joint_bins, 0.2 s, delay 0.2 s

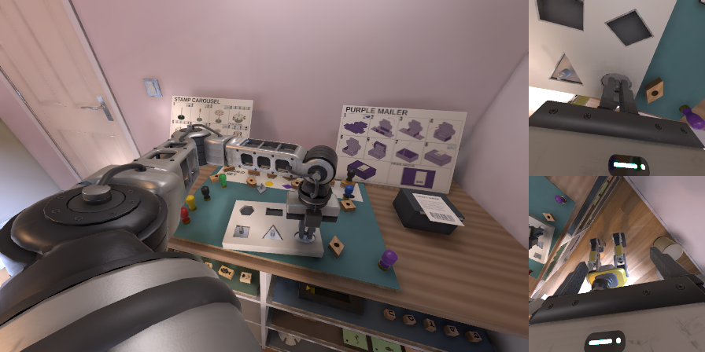R joints 155 39 -109 103 -37 104 -119, 301 -160 394, 0 0 -100, 0 -100 0, 110. L joints 73 59 -78 122 -100 92 -74, 367 221 53, 1 0 -100, 70 -72 0, 11. Torso joints 408. Base. Head 50 35. Camera 96 67 439, 53 63 -57, 76 -64 0

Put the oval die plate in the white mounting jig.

128 128 128 128 128 128 128 255 128 128 128 128 128 128 128 50 128 128 128 128 128 128
